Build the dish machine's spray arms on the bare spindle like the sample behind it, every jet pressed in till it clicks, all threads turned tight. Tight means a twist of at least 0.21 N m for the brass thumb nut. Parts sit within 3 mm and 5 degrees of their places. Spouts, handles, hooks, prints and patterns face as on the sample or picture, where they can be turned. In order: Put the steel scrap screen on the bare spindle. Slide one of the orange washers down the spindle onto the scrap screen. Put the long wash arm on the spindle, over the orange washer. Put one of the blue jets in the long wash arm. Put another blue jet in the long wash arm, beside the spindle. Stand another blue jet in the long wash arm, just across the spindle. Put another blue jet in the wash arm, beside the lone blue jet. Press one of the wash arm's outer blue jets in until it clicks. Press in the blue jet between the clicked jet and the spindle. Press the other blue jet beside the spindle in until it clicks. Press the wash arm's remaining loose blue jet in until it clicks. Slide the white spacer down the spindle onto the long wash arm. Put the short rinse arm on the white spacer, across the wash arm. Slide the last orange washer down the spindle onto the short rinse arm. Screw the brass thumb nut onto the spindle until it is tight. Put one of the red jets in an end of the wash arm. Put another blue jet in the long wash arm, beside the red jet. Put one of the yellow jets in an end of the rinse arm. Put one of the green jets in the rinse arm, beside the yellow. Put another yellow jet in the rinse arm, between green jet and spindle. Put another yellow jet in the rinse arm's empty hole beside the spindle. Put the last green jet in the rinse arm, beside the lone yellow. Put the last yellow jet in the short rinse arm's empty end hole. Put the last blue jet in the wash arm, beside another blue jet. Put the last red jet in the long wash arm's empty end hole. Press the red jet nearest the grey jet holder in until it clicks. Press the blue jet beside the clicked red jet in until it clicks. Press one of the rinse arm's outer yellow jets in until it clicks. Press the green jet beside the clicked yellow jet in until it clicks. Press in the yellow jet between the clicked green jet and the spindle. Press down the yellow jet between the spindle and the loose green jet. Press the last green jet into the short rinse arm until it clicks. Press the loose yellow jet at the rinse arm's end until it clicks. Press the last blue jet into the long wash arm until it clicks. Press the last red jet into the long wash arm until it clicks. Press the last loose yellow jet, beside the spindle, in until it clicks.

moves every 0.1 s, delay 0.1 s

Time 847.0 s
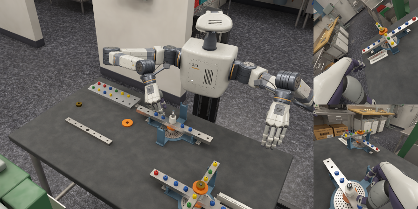C538 R511712511545589495488500401027t515518624i515576626m506544572r490541563l479539557e442689602 L613692451500600500541500591096t515512623i521394624m504394625r487393622l472396602e678692511

R436510497501510503500
R437512496501510503500r500499501
R437513495501510503500r500499501
R437513496501509504500
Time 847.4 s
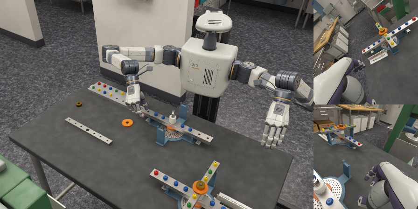C538 R488715511541591491476501403027t515518624i515576626m506544574r490541565l478539559e440692613 L613692451500600500541500591096t515512623i521394624m504394625r487393622l472396602e678692511

R438514497501509504500r500500501e498503515
R438514497501509504500
R438515496501510503500
R439516496501510503500
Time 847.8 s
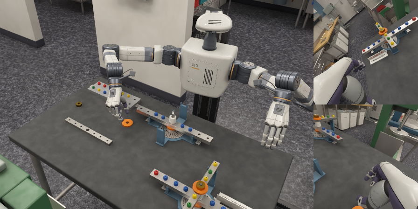C538 R463720510536593488464501407027t515518624i515576626m506544574r490540566l478539559e439693619 L613692451500600500541500591096t515512623i521394624m504394625r487393622l472396602e678692511

R438518496501510503500
R439519496501509504500
R439520496500509504500e500504497
R442521496500509504500e500504494
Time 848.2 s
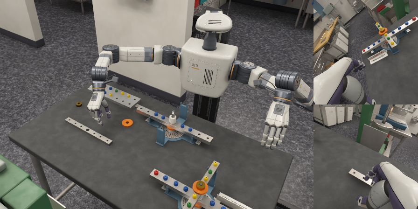C538 R440726509531594485453501412027t515518624i515576626m506544574r490540566l478539559e439696620 L613692451500600500541500591096t515512623i521394624m504394625r487393622l472396602e678692511

R452523497500507503500e500504494
R468523498501505502500e501505496
R483517499
hold
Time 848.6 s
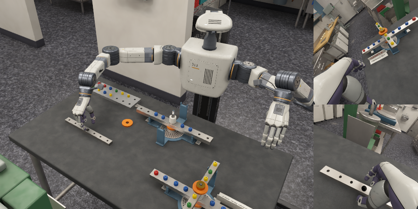C538 R421735509526595483445500416027t515518624i515576626m506544574r490540566l478539559e439698618 L612692451500600500541500591096t515512623i521394624m504394625r487393622l472396602e678692511

hold
hold
hold
hold
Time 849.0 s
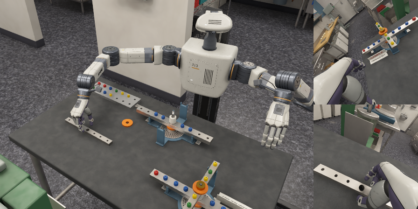C538 R420737508525595483444500417027t515518624i515576626m506544574r490540566l478539559e439698618 L613692451500600500541500591096t515512623i521394624m504394625r487393622l472396602e678692511

R501507499499501500500t500505500i500494500
R502513498
R501515499i500494500
R500510499t500504500i500494500
Ri500494500
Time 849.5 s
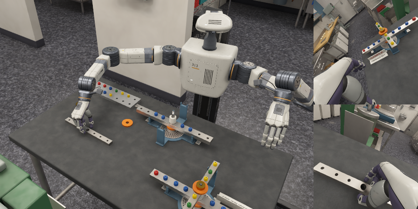C538 R420740508525595482443500418020t515522624i515571626m506544574r490540566l478539559e439699618 L613692451500600500541500591096t515512623i521394624m504394625r487393622l472396602e678692511

Rt500503500i500494500
Rt499504500i500494500
Ri500499499
Rt500504500
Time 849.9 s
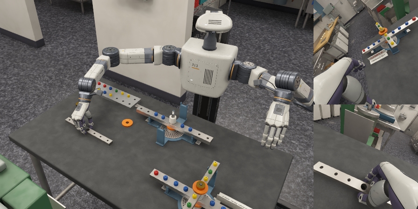C538 R420741508525595482443500418014t515525624i515565626m506544574r490540566l478539559e439700618 L613692451500600500541500591096t515512623i521394624m504394625r487393622l472396602e678692511

Rt501511497i502486496m500500499r500500499l501500499
Rt502524492i504473490m500500497r500500497l501500497
R501499500500499500500t504533486i507464484
R505489500500497500500i507467484m500500497r500500497
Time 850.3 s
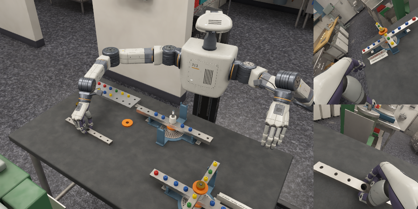C538 R420741508525595482443500417011t515527624i515563625m506544573r490540565l479539558e439700618 L613692451500600500541500591096t515512623i521394624m504394625r487393622l472396602e678692511

R513478501500494500500t504534486i507467484m500500497r500500497l501500498
R527471501500489500500m500500497l501500498
R541472502500483500500t503533486m500500497r500500497l500500498
R549475502500479500500m500500497r500500497l500500498
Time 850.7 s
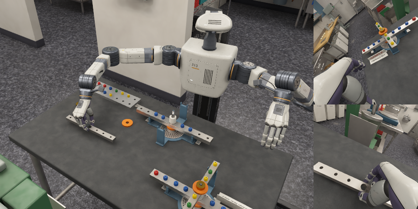C538 R425735508526595484450500414010t516528624i515562625m507544569r490540561l479539555e439698618 L612692451500600500541500591096t515512623i521394624m504394625r487393622l472396602e678692511

R551477502500477500500e501492498
R551479502500477500500m500500497r500501497l500501498
R552480502500477500500
R551482502500478499500
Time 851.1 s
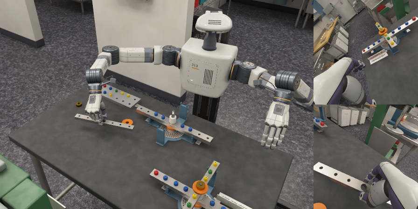C538 R443727509529595492476500403010t515528624i515562625m507544566r490540558l479540553e439696617 L612692451500600500541500591096t515512623i521394624m504394625r487393622l472396602e678693511

R552482503500477499500t504533486m500501498r499501499l500501499
R551482503501477500500
R552483502500477500500
R551483502500478500500r500502499l500501499e505493478
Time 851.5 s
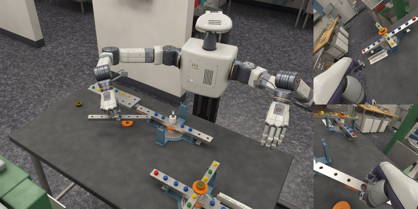C538 R463720509530595501505500400010t515528624i515562625m507545563r490542557l478541552e439695612 L612692451500600500541500591096t515512623i521394624m504394625r487393622l472396602e678693511

R552484502500478499500e506493477
R551484503501478500500e508492473
R552485502501478500500e509494472
R552485502500478500500e511494469
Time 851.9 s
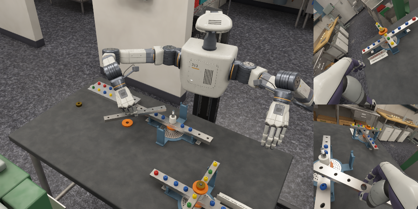C538 R482714510529595510534500406010t515528624i515562625m507545563r490543556l478542551e441693603 L613692451500600500541500591096t515512623i521394624m504394625r487393622l472396602e678693511

R552485502500478499500e513494467
R552486503500477499500e515496466
R552487502500477500500e517494466
R552489502500478500500e520494464
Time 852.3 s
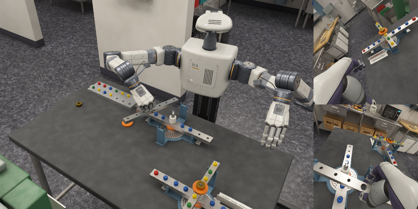C538 R502709510525595518559500420010t515528624i515562625m507545563r490543556l478542551e446690591 L613692451500600500541500591096t515512623i521394624m504394625r487393622l472396602e678692511

R551491503500478500500e521494466
R543497503501482500500
R532503502500486500500
R518504501500492499500
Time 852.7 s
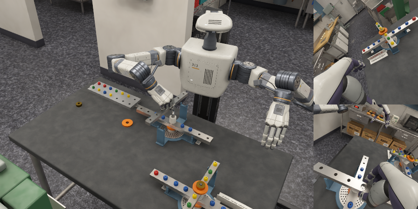C538 R520706511518595525579501439010t515528624i515562625m507545563r490543556l478542551e453688578 L613692451500600500541500591096t515512623i521394624m504394625r487393622l472396602e678692511

R507503500
hold
hold
hold
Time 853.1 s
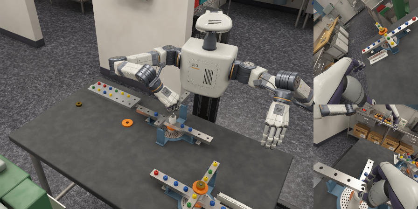C538 R525707511517595526584500445010t515528624i515562625m507545563r490543556l478542551e455689575 L612692451500600500541500591096t515512623i521394624m504394625r487393622l472396602e678692511

R500507499500501500500
R501515498500502500500
R500521498
R500521499
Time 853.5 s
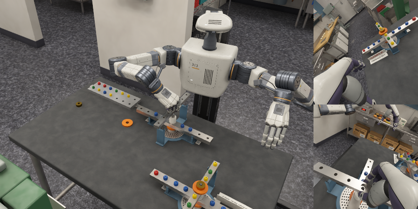C538 R525710511517595525583500444010t515528624i515562625m507545563r490543556l478542551e455691575 L613692451500600500541500591096t515512623i521394624m504394625r487393622l472396602e678692511

R500518499
R500516500
R500510500
hold
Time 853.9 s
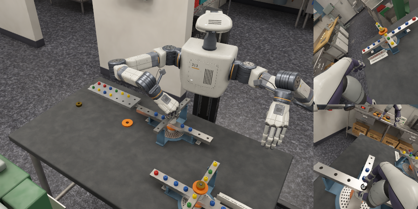C538 R525717510517595526583500444010t515528624i515562625m507545563r490543556l478542551e454695576 L613692451500600500541500591096t515512623i521394624m504394625r487393622l472396602e678692511

hold
R500501500t503528490i506471487
Rt502523492i503480493
Rt501506500i501500501m500500502r500499501l500500501
Rt500480503i499523503m500499507r500498504l501498502
Rt499467501i498540499m500499509r500498507l501499503
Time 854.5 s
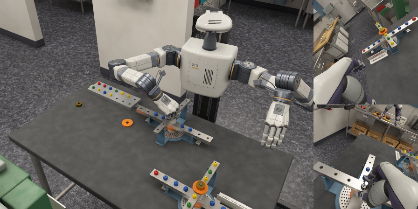C538 R525718510517595525583500444011t515528624i515563626m507545563r490543556l478542551e454695576 L613692451500600500541500591096t515512623i521394624m504394625r487393622l472396602e678692511

Rt499462498i499535497m500499505r500498508l501497505
Rt500476496i501522496m499500506l500499506
Rr500499503
Rt500496499r500500502
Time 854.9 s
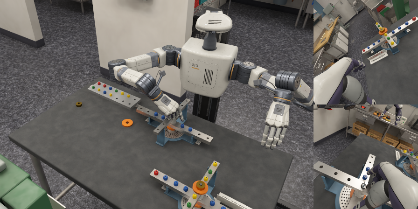C538 R525718510517595526583500444065t515492624i514600625m506544571r490540564l479539556e454695576 L613692451500600500541500591096t515512623i521394624m504394625r487393622l472396602e678692511

Rl500500502
hold
R500495499t500510501i500484500l501500501e501494499
R498486497t500511501i500481497e503488497
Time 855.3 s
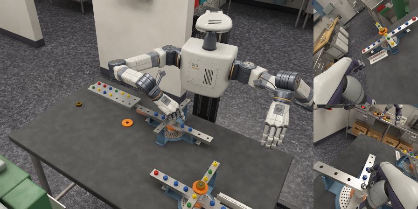C538 R525718510517595525583500444071t515489623i515605624m506544575r490540566l478539560e454695576 L613692451500600500541500591096t515512623i521394624m504394625r487393622l472396602e678692511

R493478496500501500500t500513500i500485495
R484477498500504500500t500510497i500495496
R471485503500509500500t500506498
R456497509500514499500t500505496
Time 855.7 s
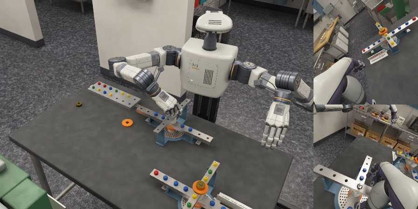C538 R521711509518595525581500441045t515505623i515586620m506544575r490540566l479539560e454691576 L613692451500600500541500591096t515512623i521394624m504394625r487393622l472396602e678692511

R447509514501517499500t500508502i500492499m500500498r500500499l500500499
R443517515501519499500t500498501i500500499m501500500r500500499l500499500e473509551
R444520515501519499500t500500497i500501500r499500500
R444522515500518499500t498498495m500500501r500500501
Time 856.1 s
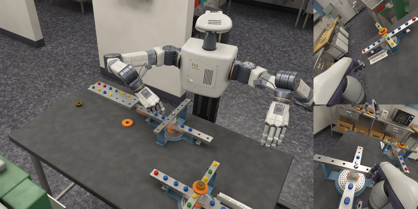C538 R502714515524595521566500425040t515508623i515583619m506544574r490540566l479539559e445693591 L612692451500600500541500591096t515512623i521394624m504394625r487393622l472396602e678692511

R445524515500518499500t499500496
R447526514500517499500i500501500
R448530514501517499500t501499500
R451533513501516500500e494508539
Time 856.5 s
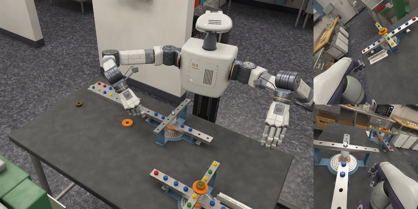C538 R482723521530594514547499412042t514508619i515586619m506544575r490540566l479539560e440698610 L613692451500600500541500591096t515512623i521394624m504394625r487393622l472396602e678692511

R459535511500514500500e496505534
R472534507500509500500e498506523 Le499500499
R486528504500505500500
R494516501
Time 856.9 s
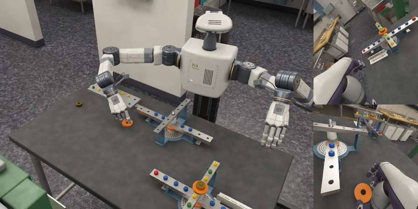C538 R468736525533594510532499405043t515507619i515586619m506544575r490540566l479539560e438701622 L613692451500600500541500591096t515512623i521394624m504394625r487393622l472396602e678693511

hold
hold
hold
hold
R500507498
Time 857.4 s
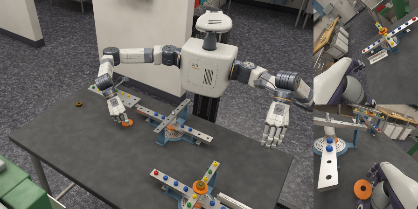C538 R468739525533594510531499405043t515507619i515586619m506544575r490540566l479539560e438702624 L613692451500600500541500591096t515512623i521394624m504394625r487393622l472396602e678693511

R500513497
R500516498
R500513499
R500508500
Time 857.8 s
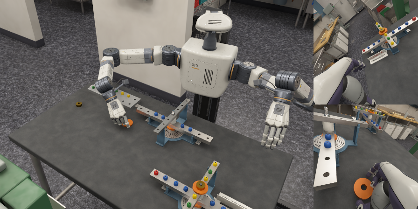C538 R467743524533594510531499405043t516507619i515586619m506544575r490540567l479539560e439703623 L613692451500600500541500591096t515512623i521394624m504394625r487393622l472396602e678693511

hold
hold
hold
R502511500t499505493i500495492
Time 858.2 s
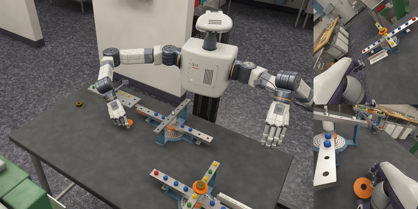C538 R467743524532594510531500405043t516507618i515586619m506544575r490540567l479539560e439703623 L613692451500600500541500591096t515512623i521394624m504394625r487393622l472396602e678693511

R504516501
R504516501t498506492i500495492
Rt499506494i501496494
Rt499505496i501495496
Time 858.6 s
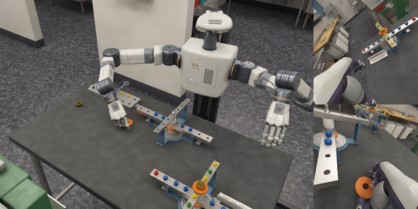C538 R468745525532594510531500405034t517512610i515580610m506544575r490540567l479539560e439704623 L613692452500600500541500591096t515512623i521394624m504394625r487393622l472396602e678693511

Rt498502499i500499500
R500504499t498503501i500497502m500500498r500500498l500501499
R500503500m500500497r500500497l501500497
R499502499i500496501m500500497
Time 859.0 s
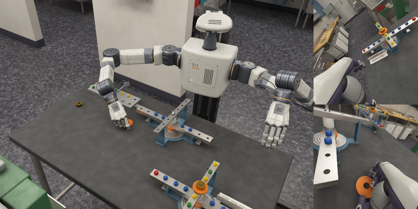C538 R468746524532594509531499405032t518515608i516579609m506544574r490540566l479539559e439704623 L613692451500600500541500591096t515512623i521394624m504394625r487393622l472396602e678693511

R499501500t498504500m500500497r500500497l501500497
R499499500m500500497r500500497l500500497
R499497500
R499493499m500500497r500500497l500501498
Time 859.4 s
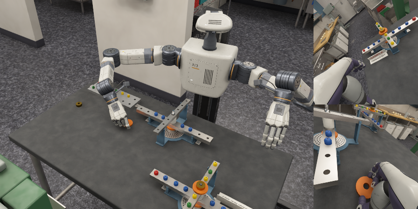C538 R468745524533594510531499405032t516515608i515579610m506544570r490540562l479539555e439704623 L613692451500600500541500591096t515512623i521394624m504394625r487393622l472396602e678693511

R500489499m500500497r500501498
R501485500t501504500l500501499
R504481500m500500498r500501499l500501499
R513474498r499501499
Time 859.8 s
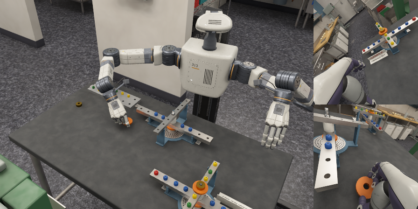C538 R468741524533594510531499405032t516515609i515579610m506544567r490541560l479540554e439703623 L613692451500600500541500591096t515512623i521394624m504394625r487393622l472396602e678693511

R524469495500501500500
R536466493e500487486
R544466492500502500500
R549468491500502500500
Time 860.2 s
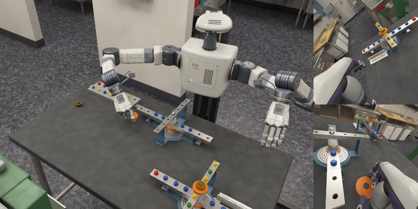C538 R478730522533594509530499405032t516515609i515579610m506544566r490541559l478541553e439701620 L613692451500600500541500591096t515512623i521394624m504394625r487393622l472396602e678693511

R550471491500503500500
R551473491500503500500
R552474491500503499500e507485470
R552477490500502499500e509483468
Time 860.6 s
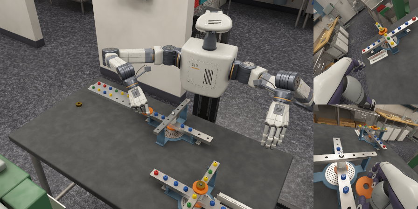C538 R497719518533594508526499404032t516515609i515579610m506544566r490541559l478541553e440696611 L613692451500600500541500591096t515512623i521394624m504394625r487393622l472396602e678693511

R553479490500502500500e511482466
R553482490500503500500e514481464
R549486491
R538495493500502500500
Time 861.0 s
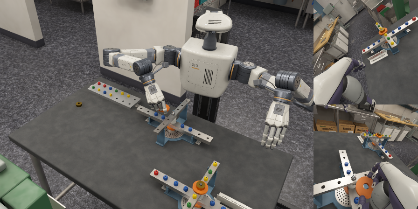C538 R516711513533594507523499403032t516515609i515579610m506544566r490541559l478541553e443689598 L613692451500600500541500591096t515512623i521394624m504394625r487393622l472396602e678692511

R525503496500501500500
R512505498
hold
R500501500
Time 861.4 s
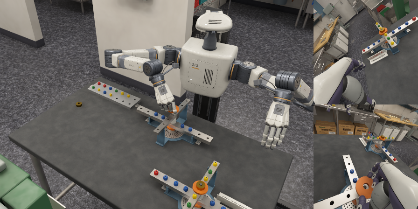C538 R525711512533594507522499402032t516515609i515579610m506544566r490541559l478541553e447686590 L613692451500600500541500591096t515512623i521394624m504394625r487393622l472396602e678692511

hold
hold
R500509500
R500517499
R500520499
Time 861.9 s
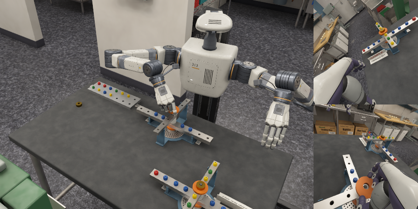C538 R525713512533594507522499402032t516515609i515579610m506544566r490541559l478541553e447687590 L613692451500600500541500591096t515512623i521394624m504394625r487393622l472396602e678692511

R500516500
R500509500
hold
hold
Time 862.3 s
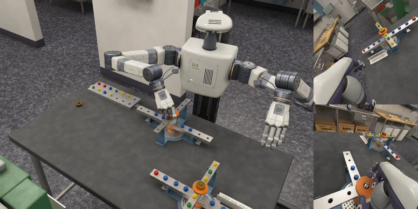C538 R525718511533594506522499402032t517515609i515579610m506544566r490541559l478541553e446690590 L613692451500600500541500591096t515512623i521394624m504394625r487393622l472396602e678692511

hold
Rt501503499i500497499
R500500500t500501500i500499500
R499499500t500499502i500501502
R499496500t499497506i500503506
R496487499t499496508i500505509
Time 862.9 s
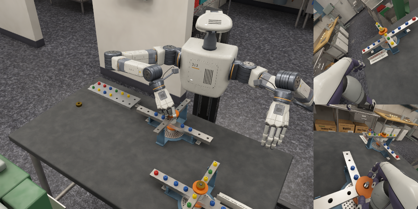C538 R525718511533594507522499402033t517514610i515581611m506544566r490541559l478541553e446690590 L613692451500600500541500591096t515512623i521394624m504394625r487393622l472396602e678692511

R494476499t499495508i500505508m500500504r500500502l500500502e501488502
R495469499m500500506e502484501
R498470500t499498502m500500506l501498503
R500480500t499498501m500500505r500500502l501498503
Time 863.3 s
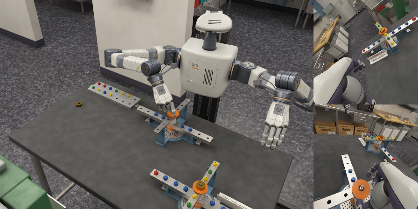C538 R523709511533594506522499402041t516509619i515586620m506544570r490541561l478541555e446686591 L613692451500600500541500591096t515512623i521394624m504394625r487393622l472396602e678693511

Rr500500502l501499504
Rr500500502l500500503
Rr500500502
R500500500r500500502
Ri500501500m500500501
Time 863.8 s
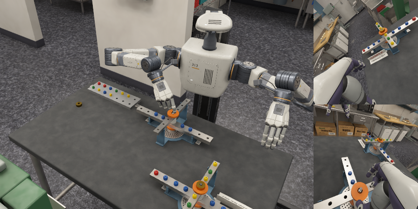C538 R523706511533594507522499402043t515507619i515586620m506544574r490541564l478539559e447684590 L613692451500600500541500591096t515512623i521394624m504394625r487393622l472396602e678692511

Rt501495503i502506503m500501512
Rt501489505i504511505m499511533
Rt499485504i505513504m499541547r500499501
Rt501487501i506510501m500555537
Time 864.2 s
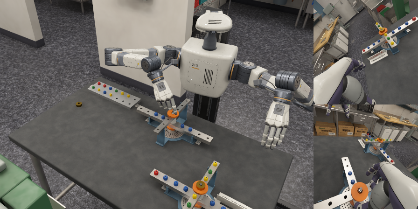C538 R523706511533594507522499402057t516499623i518596625m505547597r490541565l478539559e447684590 L613692451500600500541500591096t515512623i521394624m504394625r487393622l472396602e678692511

Rt500491499i505508499m501548519
Rt500496499m501529503
hold
hold
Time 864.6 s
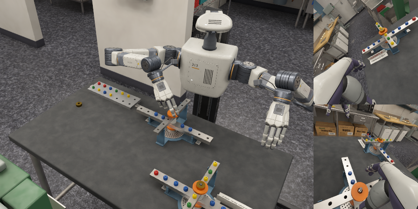C538 R524706511533594507522499402096t515488623i523606624m506604626r490540566l478539559e447684590 L613692451500600500541500591096t515512623i521394624m504394625r487393622l472396602e678692511

hold
hold
R487498504499500501500t500517502i500484502m500488500
R472497510499500502500
R456499516499500503500t500514501i500486501m500488500
